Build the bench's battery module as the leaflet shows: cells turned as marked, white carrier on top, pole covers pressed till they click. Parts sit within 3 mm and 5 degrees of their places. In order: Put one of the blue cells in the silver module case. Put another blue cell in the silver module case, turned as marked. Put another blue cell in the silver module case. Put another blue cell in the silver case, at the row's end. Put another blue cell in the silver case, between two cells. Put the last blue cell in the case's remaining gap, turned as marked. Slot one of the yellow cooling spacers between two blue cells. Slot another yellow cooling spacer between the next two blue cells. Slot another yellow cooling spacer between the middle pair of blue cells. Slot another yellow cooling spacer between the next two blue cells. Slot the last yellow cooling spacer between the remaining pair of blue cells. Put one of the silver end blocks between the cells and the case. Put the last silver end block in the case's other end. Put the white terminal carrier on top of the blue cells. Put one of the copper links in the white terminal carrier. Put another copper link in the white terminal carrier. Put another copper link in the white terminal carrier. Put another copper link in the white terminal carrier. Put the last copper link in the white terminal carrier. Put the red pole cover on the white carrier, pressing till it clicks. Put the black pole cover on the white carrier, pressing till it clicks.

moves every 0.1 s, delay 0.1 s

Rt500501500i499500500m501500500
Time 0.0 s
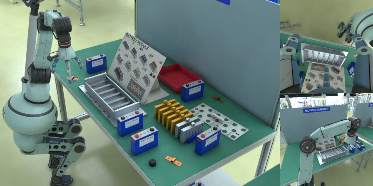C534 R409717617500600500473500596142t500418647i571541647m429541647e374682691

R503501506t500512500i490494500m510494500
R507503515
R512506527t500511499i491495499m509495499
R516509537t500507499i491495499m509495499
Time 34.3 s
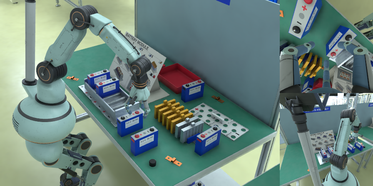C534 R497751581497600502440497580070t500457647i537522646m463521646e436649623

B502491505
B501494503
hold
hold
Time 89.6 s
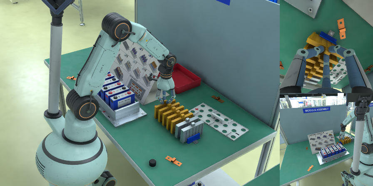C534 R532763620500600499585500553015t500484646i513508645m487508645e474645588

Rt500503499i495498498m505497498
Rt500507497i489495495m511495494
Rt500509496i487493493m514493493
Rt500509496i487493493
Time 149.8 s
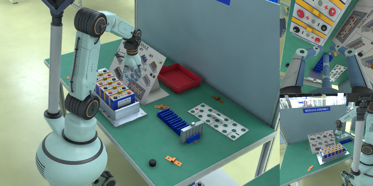C534 R490739639501600501584498554022t500481647i517510646m483509646e449634574

R541504465
R540505465
R540506465
R541506464
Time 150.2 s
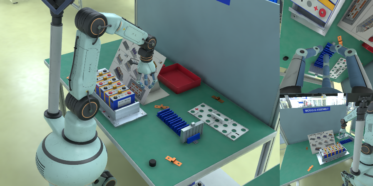C534 R509741621501600501584498554022t500481647i517510646m483509646e450634574

R541506464
R541507464498500500500
R541508465
R541509464
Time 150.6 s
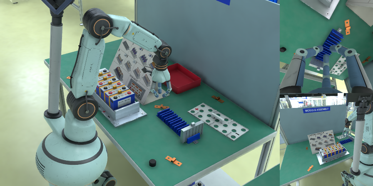C534 R526743605501600501584499554022t500481647i517510646m483509646e457636576

R541509464
R540510465
R540511465
R539512466
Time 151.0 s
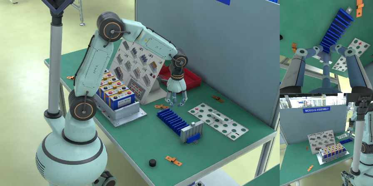C534 R541746591500600501584500554022t500481647i517510646m483509646e469641577

R537514468
R530514474
R521514482
R511510490
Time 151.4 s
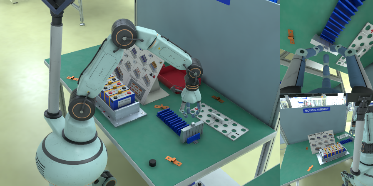C534 R558752576500600500584500554022t500481647i517510646m483509646e483647574

R504505496
hold
hold
hold
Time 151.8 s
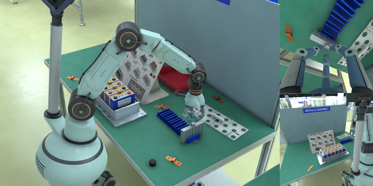C534 R561755573501600500584499554022t500481647i517510646m483509646e486649573

R501506501
R501512501
R500513501500501501500
R500512500t500503500i498499500m502499500
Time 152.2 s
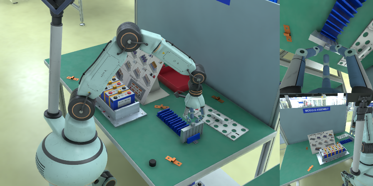C534 R561757573501600500584499554022t500481647i517510646m483509646e487650573

R500511500t500504498i496498498m505498498
R500510500t500502500i498499500m502499500
R500506500t500504498i495497498m506497497
Rt500509496i489494495m511494494
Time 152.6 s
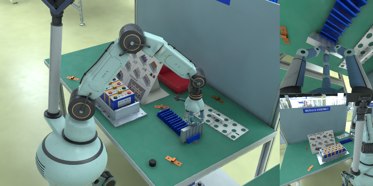C534 R562762573500600500585500553016t500484646i514508645m486508646e489652574

Rt500513494i484491491m517491490
Rt500509496i488493493m513493493
Ri488494493
hold
Rm513494493
Rt500508496i487495493
hold
Ri486494492m514494492
R500498501
R500489501t500509495m515494491
